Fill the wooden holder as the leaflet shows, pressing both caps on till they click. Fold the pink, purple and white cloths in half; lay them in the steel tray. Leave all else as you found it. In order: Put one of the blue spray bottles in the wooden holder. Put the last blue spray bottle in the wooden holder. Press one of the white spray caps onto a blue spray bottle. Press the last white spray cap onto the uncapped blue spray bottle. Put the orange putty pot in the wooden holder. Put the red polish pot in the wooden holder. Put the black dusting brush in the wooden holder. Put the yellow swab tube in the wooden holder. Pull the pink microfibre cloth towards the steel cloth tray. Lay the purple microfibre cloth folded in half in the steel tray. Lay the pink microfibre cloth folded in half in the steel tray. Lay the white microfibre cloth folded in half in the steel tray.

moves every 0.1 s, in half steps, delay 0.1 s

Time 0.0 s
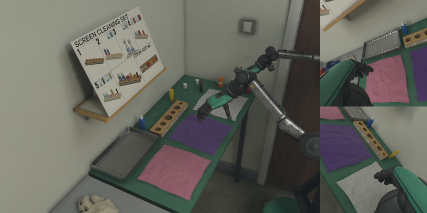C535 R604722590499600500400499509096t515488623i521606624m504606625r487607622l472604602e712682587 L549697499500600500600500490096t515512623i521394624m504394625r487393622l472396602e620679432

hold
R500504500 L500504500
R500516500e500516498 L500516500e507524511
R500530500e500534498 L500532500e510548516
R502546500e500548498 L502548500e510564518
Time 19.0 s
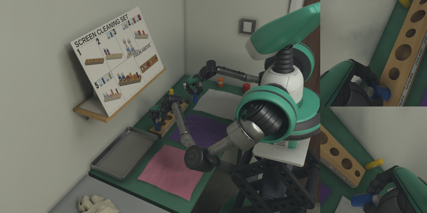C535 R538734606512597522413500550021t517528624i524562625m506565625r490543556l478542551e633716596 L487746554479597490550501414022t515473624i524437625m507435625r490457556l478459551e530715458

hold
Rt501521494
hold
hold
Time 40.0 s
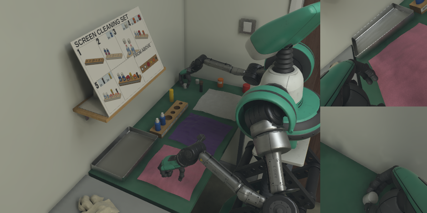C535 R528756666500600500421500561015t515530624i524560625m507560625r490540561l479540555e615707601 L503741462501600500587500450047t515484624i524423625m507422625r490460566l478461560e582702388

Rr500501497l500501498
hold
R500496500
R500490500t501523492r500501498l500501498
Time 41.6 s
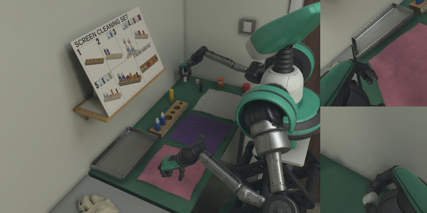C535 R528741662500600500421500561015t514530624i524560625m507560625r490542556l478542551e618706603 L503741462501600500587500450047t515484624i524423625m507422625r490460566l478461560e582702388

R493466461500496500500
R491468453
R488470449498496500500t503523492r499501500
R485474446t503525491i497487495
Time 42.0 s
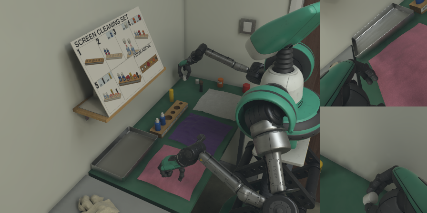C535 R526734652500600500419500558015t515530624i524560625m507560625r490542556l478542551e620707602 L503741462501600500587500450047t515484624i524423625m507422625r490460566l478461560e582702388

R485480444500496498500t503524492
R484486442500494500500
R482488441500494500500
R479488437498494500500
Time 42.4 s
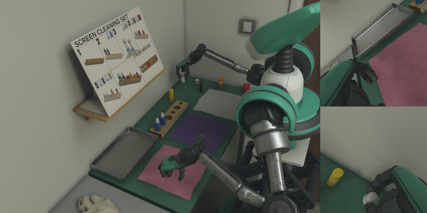C535 R523731640500600500417500556015t515530624i524560625m507560625r489543556l478542551e620709600 L503741462501600500587500450047t515484624i524423625m507422625r490460566l478461560e582702388

R478490431498494499500m499490495
R476492425500494500500
R474492424500494500500
R473492422500494500500
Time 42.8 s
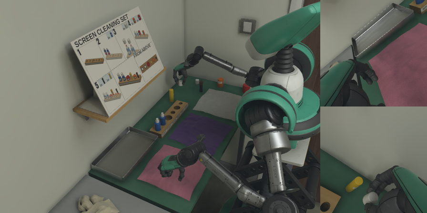C535 R518729625500600500415500552015t515530624i524560625m506560625r489543556l478542551e617711597 L503741462501600500587500450047t515484624i524423625m507422625r490460566l478461560e582702388

R471490421500494500500
R469492419500494500500
R469494421498494500500e472504484
R469494421498494499500e472502484
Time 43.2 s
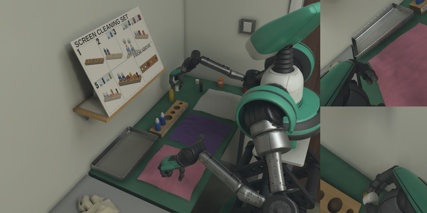C535 R512727609500600500413500549015t515530624i524560625m506560625r489543556l478542551e612713594 L503741462501600500587500450047t515484624i524423625m507422625r490460566l478461560e582702388

R470494425500494500500t502525491m500489495
R470496427500494500500t502524491m500490495
R471496431
R472496435500496500500
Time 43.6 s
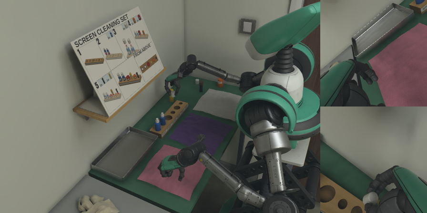C535 R506726594500600500411500546015t515530624i524560625m507560625r489543556l478542551e605714589 L503741462501600500587500450047t515484624i524423625m507422625r490460566l478461560e582702388

R474498440500494500500
R475498444
R476498450498496500500
R479500454500496500500
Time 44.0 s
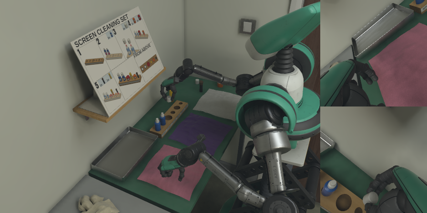C535 R501726582500600499410500543015t515530624i524560625m507560625r489543556l478542551e600714585 L503741462501600500587500450047t515484624i524423625m507422625r490460566l478461560e582702388

R481502461500496500500
R481502463500496500500
R482504467
R484504469500496500500e486494495
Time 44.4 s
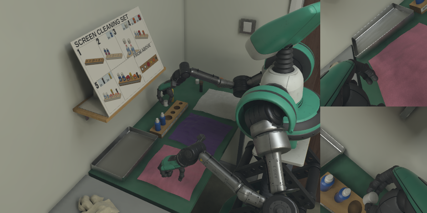C535 R497726575500600500409500540015t515530624i524560625m507560625r489543556l478542551e596713582 L503741462501600500587500450047t515484624i524423625m507422625r490460566l478461560e582702388

R487504470e488490503
R488504476500498502500e491488506
R489502478499498502500e491488504
R489504480e491488504
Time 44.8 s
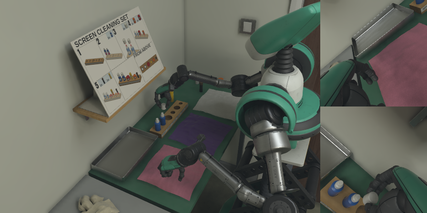C535 R494728569500600500408500539015t515530624i524560625m507560625r489543556l478542551e594711582 L503741462501600500587500450047t515484624i524423625m507422625r490460566l478461560e582702388

R490502484500498500500e491488504
R492502485500498500500e491490504
R495502489e495492505
hold
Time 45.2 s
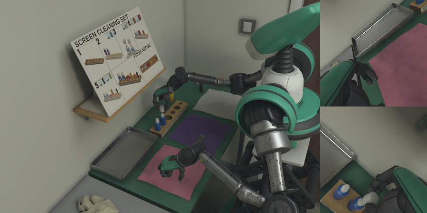C535 R492728565500600500407500537015t515530624i524560625m507560625r489543556l478542551e592709583 L503741462501600500587499450047t515484624i524423625m507422625r490460566l478461560e582702388

hold
hold
hold
R500504502498500500500
R500508502496500501500
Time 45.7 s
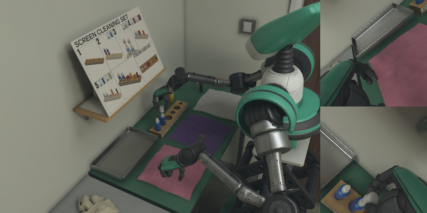C535 R492729565500600499407500537015t515530624i524560625m507560625r489543556l478542551e592709583 L503741462501600500587500450047t515484624i524423625m507422625r490460566l478461560e582702388

R503512503496500501500
R502510501497500503500
R500508502
R500508500
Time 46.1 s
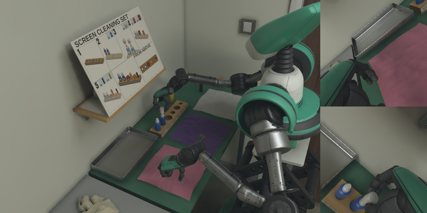C535 R492731566498600497407500537015t515530624i524560625m507560625r489543556l478542551e594710583 L503741462501600500587500450047t515484624i524423625m507422625r490460566l478461560e582702388

R500508500
R500508500
R500508500
R500508500
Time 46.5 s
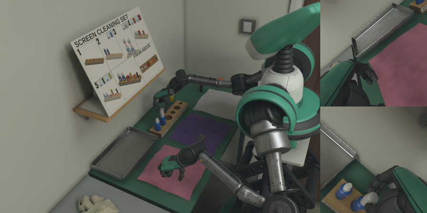C535 R492732566498600497407500537015t515530624i524560625m507560625r489543556l478542551e594711583 L503741462501600500587500450047t515484624i524423625m507422625r490460566l478461560e582702388

R502508500
R502506500
R500508500
R500508500
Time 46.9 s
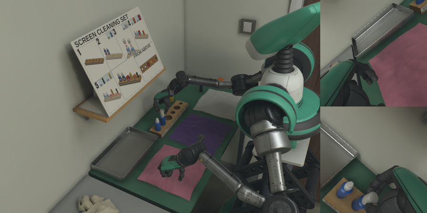C535 R492734566498600497407500537015t515530624i524560625m507560625r489543556l478542551e595711583 L503741462501600500587500450047t515484624i524423625m507422625r490460566l478461560e582702388

R500508500
R500506500
R500508500
R500508500
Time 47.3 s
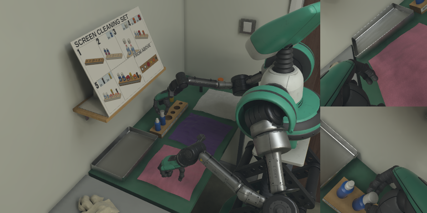C535 R492736566498600497407500537015t515530624i524560625m507560625r489543556l478542551e595712582 L503741462501600500587500450047t515484624i524423625m507422625r490460566l478461560e582702388

R500508500
R500508500
hold
Rt502527490i497485494m499489495
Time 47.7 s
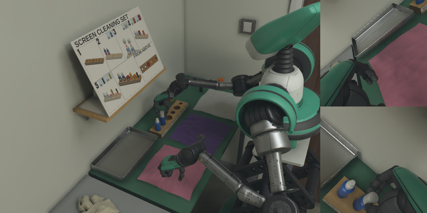C535 R492737566498600497407499537015t515530624i524560625m507560625r489543556l478542551e595712582 L503741462500600500587500450047t515484624i524423625m507422625r490460566l478461560e582702388

R500500500t503530488i497484493m499487494
hold
hold
hold
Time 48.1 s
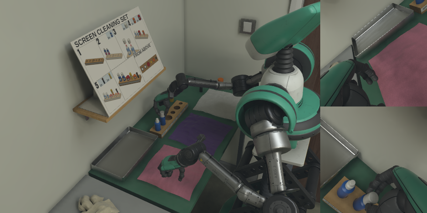C535 R492737566498600497407500537014t514530624i525559625m506560625r489543556l478542551e595712582 L503741462501600500587500450047t515484624i524423625m507422625r490460566l478461560e582702388

hold
hold
Rt503523492i497488496m499490496
R502502500
R502504500
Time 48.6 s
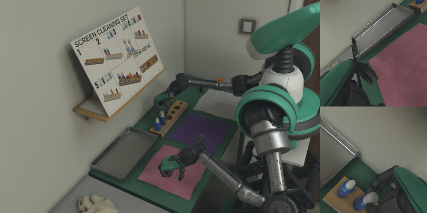C535 R492737566498600497407500537015t514530624i525559625m506560625r489543556l478542551e595712582 L503741462501600500587500450047t515484624i524423625m507422625r490460566l478461560e582702388

Ri497487495
R500506500t504526490i496485494m500488495
R500508500t504529488i496483493m500487494
Rt505532486i496482492m500485493
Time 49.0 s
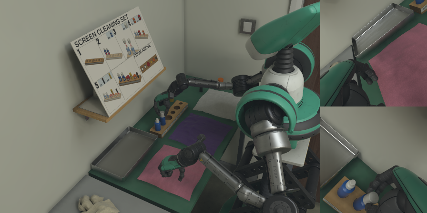C535 R492737566498600497407499537015t514530624i524560625m506560625r489543556l478542551e595712582 L503741462500600500587500450047t515484624i524423625m507422625r490460566l478461560e582702388

R500510502500500498500
R500512500m499485493
R500512500
R502514500
